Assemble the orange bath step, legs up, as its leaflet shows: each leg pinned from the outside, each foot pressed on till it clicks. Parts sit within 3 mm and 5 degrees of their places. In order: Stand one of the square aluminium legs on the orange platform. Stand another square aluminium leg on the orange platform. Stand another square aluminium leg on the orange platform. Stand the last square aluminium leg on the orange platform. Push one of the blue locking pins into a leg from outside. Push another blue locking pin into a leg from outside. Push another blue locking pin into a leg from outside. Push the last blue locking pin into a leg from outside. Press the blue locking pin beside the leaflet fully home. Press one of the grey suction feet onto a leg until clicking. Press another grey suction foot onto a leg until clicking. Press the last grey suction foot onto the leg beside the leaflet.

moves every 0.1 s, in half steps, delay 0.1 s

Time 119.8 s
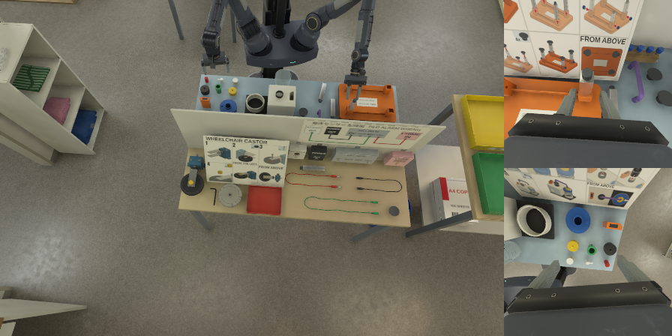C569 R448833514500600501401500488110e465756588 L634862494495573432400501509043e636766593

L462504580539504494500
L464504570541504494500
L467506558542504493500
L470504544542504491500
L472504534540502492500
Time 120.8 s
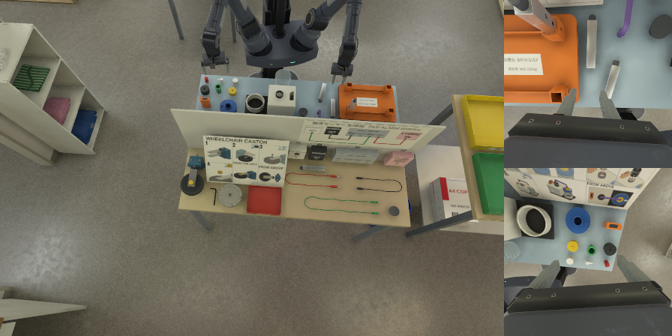C569 R448833514500600501401500488110e465756588 L617864519504600496402504517043e622761585

L469498531539504494500
L471498530539504494500
L471502525539504494500
L472508517540504492500
L473518504540504492500
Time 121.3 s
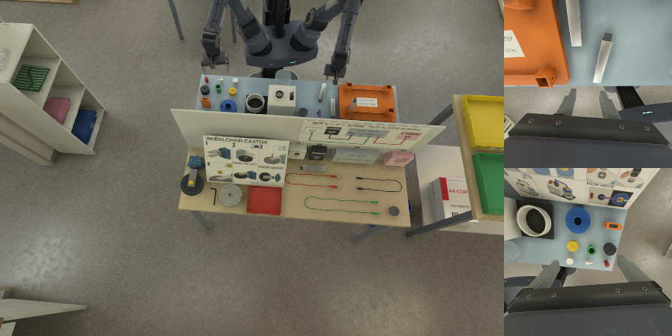C569 R448833514500600500401500488110e465756588 L608864526511593534403503523043e618766570

L476530491539504494500
L476542478539504494500
L479552470537504493500
L482556474530502495500
L491554486516502498500
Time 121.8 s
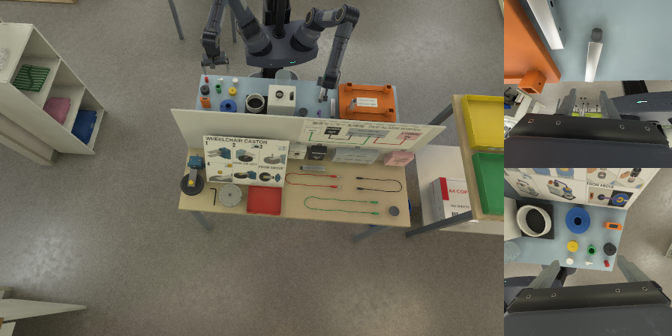C569 R448833514500600500401500488110e465756588 L603874521517577561404500526043e610785545

L497540497
L500522500500500500500
hold
hold
L501498503
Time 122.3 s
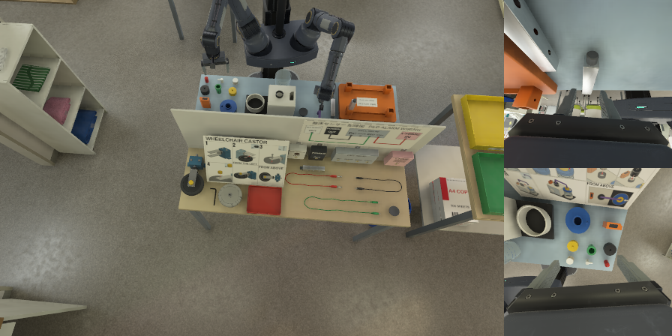C569 R448833514500600501401500488110e465756588 L602881520518574564404500527043e609789541

L501508503
L500528500500502500500
L500544500
L500546500
L502534501
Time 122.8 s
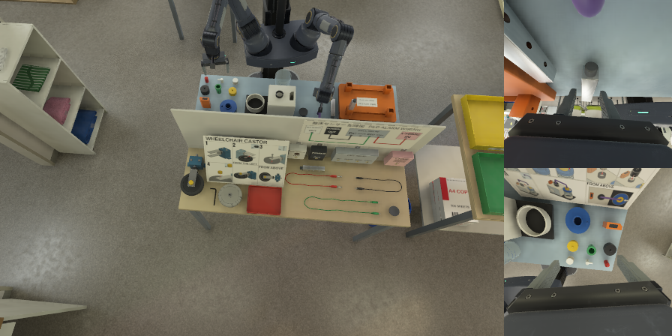C569 R448833514500600501401500488110e465756588 L602889519518574564404500528043e608794538

L500516500
hold
hold
hold
L501498503500502500460
L501498503500502500460
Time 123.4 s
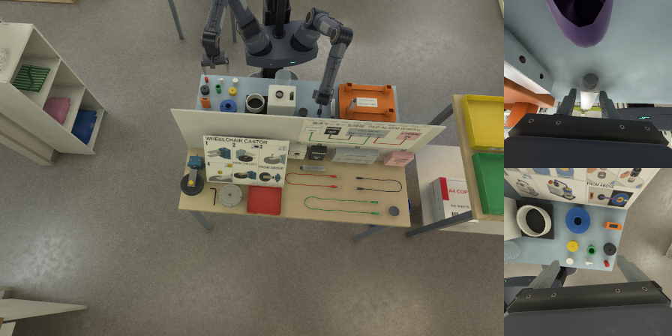C569 R448833514500600501401500488110e465756588 L602891519519574564404500528043e608795538

L501498503500500500460
hold
L502500501500500500460
hold
hold
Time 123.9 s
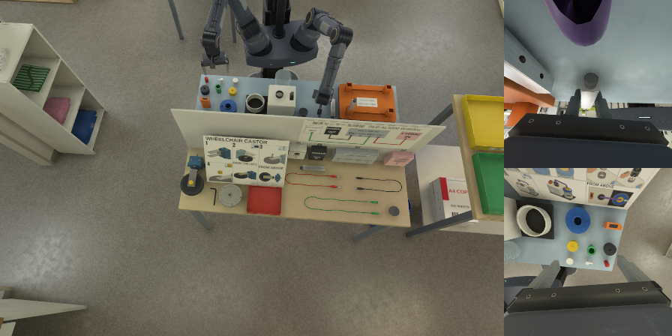C569 R448833514500600501401500488110e465756588 L602891519519574564404500528024e608795538

hold
L501484503
L501458503
L508432501494500500500
L524420499487498501500
L546420497480498503500
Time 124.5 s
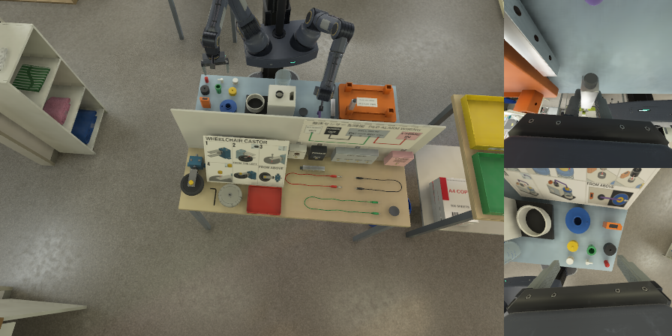C569 R448833514500600501401500488110e465756588 L604879519518577561404501528024e610786544

L567424494471498504500
L575430491466498506500
L577432489464498505500
L579432490462498504500
L579432490462498504500
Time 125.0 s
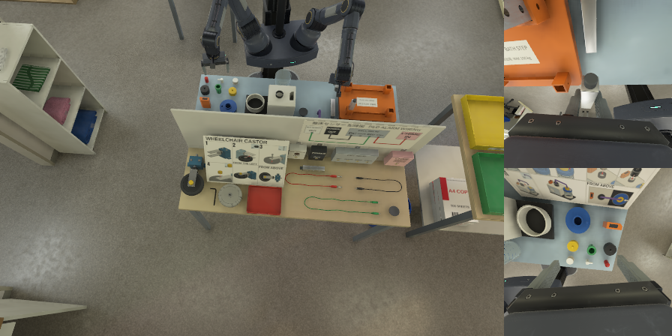C569 R448833514500600501401500488110e465756588 L623861516514593535403505525024e620770565

L578434488462498504500
L577440483464498505500
L580448477464498505500
L582456472462498504500
L578470464462496504500
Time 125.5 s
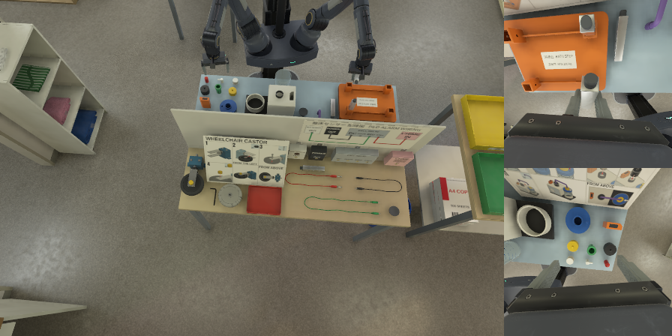C569 R448833514500600501401500488110e465756588 L644846511509600502403508521024e626763583

L579478458462496504500
L582490450462498504500
L581498446462498504500
L583506440462498504500
L582510438462498504500
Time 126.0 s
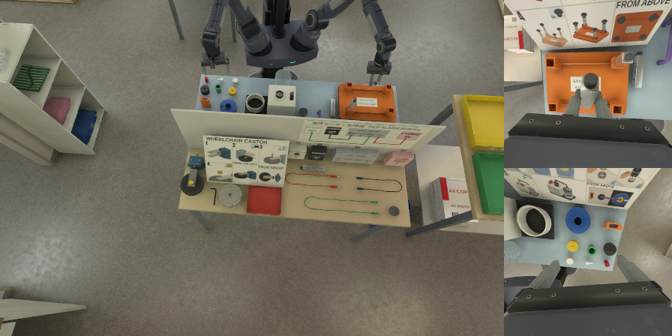C569 R448833514500600501401500488110e465756588 L665844498505595469402510515024e632766585

L585514437462498504500
L583514436461498506500
L580514437461498506500
L580514439462498504500
L565520450469498503500
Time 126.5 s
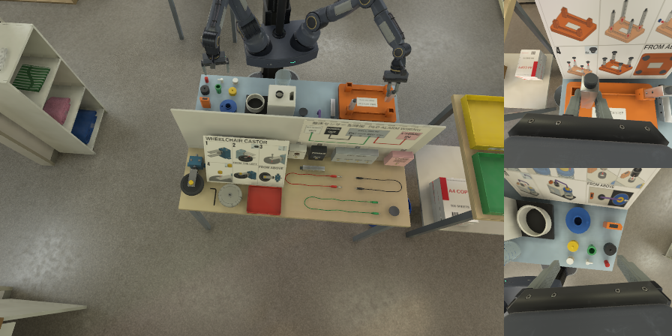C569 R448833514500600501401500488110e465756588 L687848481502579439401510510024e646778580

L537532471480498503500
L513532488
L501518496
hold
hold
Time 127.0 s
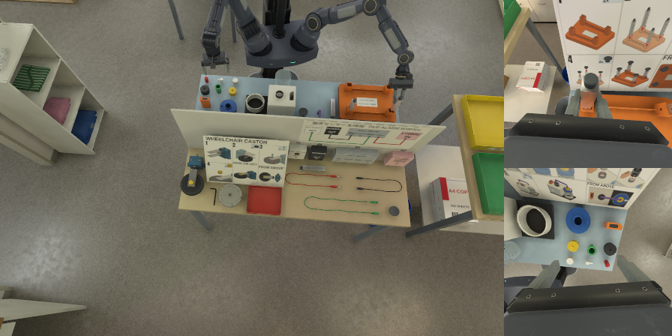C569 R448833514500600501401500488110e465756588 L693854477502574432401510508024e651785579

hold
hold
hold
L497496503
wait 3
L497510501
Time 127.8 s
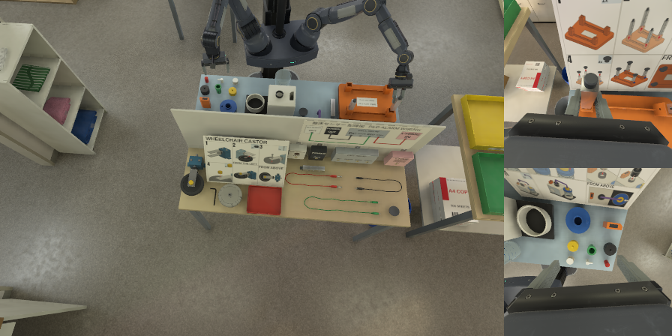C569 R448833514500600501401500488110e465756588 L692854477502574433401510508024e651784579

L497518501497498501500
L499518502
L499510502
L497506501
L498504499497500503500
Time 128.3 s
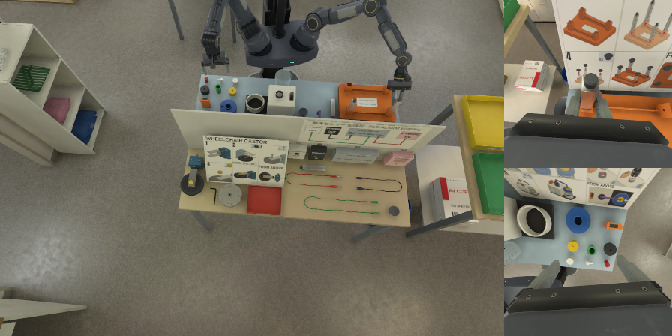C569 R448833514500600501401500488110e465756588 L692858477502573432401510507024e652786579

L501506503493500508500
L505508504489500511500
L506512507489500513500
L506510507489500513500
hold
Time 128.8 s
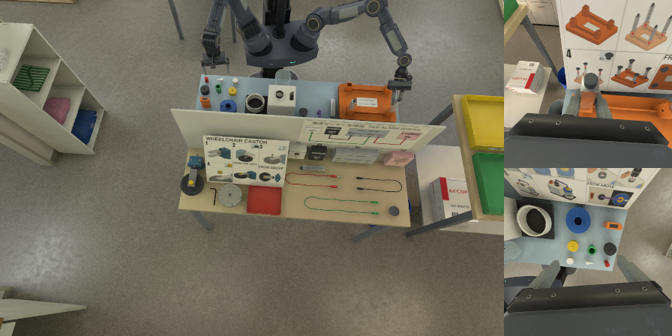C569 R448833514500600501401500488110e465756588 L693861478496568427400501507024e657790582

L501500503497500503500
hold
hold
L497510501
L497522501
L499530502
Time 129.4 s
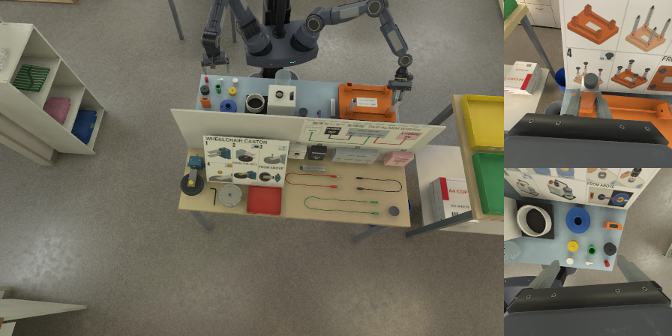C569 R448833514500600501401500488110e465756588 L694863478495567426400500507024e659792583

L499528502
L497528501
L497522501
L499514502
hold
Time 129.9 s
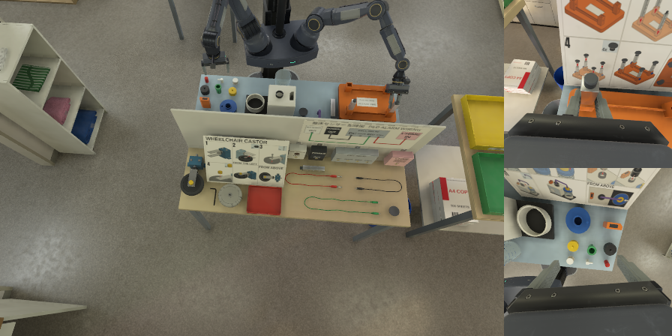C569 R448833514500600501401500488110e465756588 L694870478495567426400500507025e660796582

hold
L499500502500500500519
hold
hold
hold
hold
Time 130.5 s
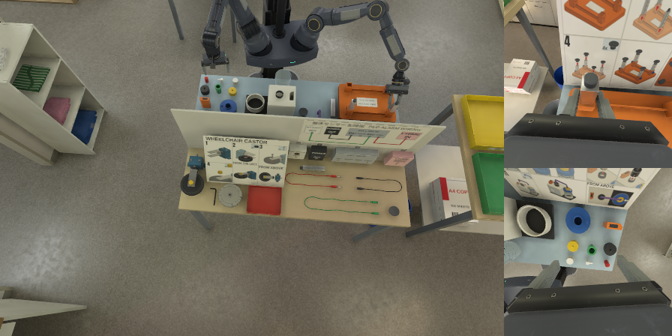C569 R448833514500600501401500488110e465756588 L694870478495567426400500507044e661796582

L499498502
L498486510
L499464523
L497452546
L489458571503500499500
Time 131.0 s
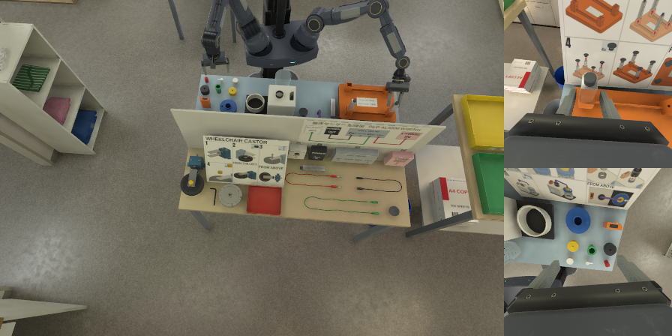C569 R448833514500600501401500488110e465756588 L693864485495567426400500507043e659791587

L474476584511500500500
L453490582520500499500
L435500563529502498500
L426504531534502496500
L420506514537502497500
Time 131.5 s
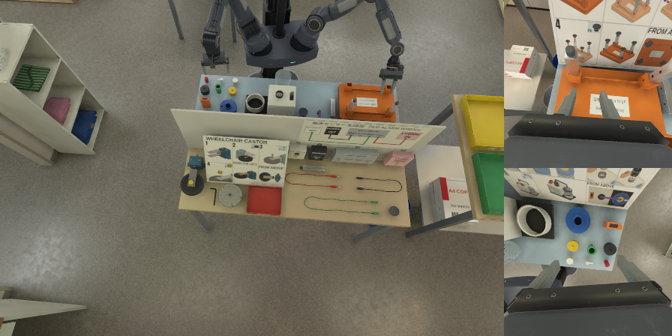C569 R448833514500600501401500488110e465756588 L679863499496581442400500508043e648776593

L417504508537500497500
L423502511538500496500
L423502511538502496500
L424502509538502496500
L422502508537500497500
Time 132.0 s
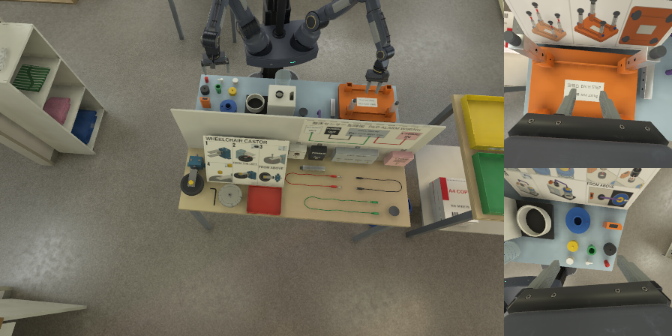C569 R448833514500600500401500488110e465756588 L661864501498595469400500508043e636769583

L421500510538500496500
L425500511538500496500
L421500510538500496500
L423500511537500497500
L421498510537502497500
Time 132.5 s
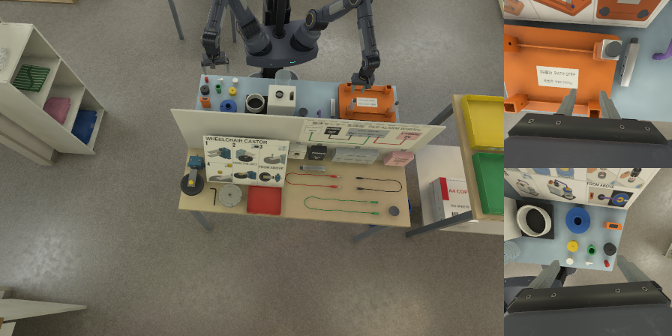C569 R448833514500600501401500488110e465756588 L638864504501600506400501509043e627770571

L421498510537502497500
L421498510537502497500
L424498509537500497500
L429510494536500497500
L441530469531500497500
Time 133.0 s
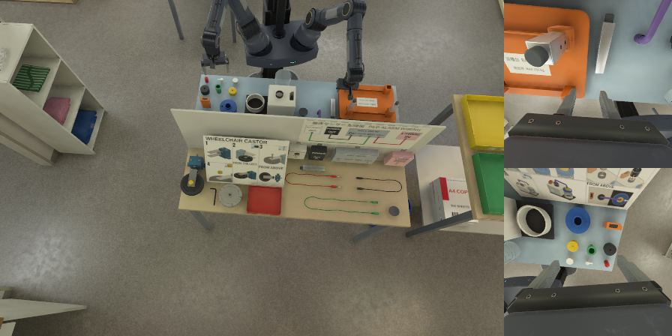C569 R448833514500600500401500488110e465756588 L620864504504593536400501509043e618777555

L460550448524500499500
L479564438515500500500
L494566448
L500558472
L503540493
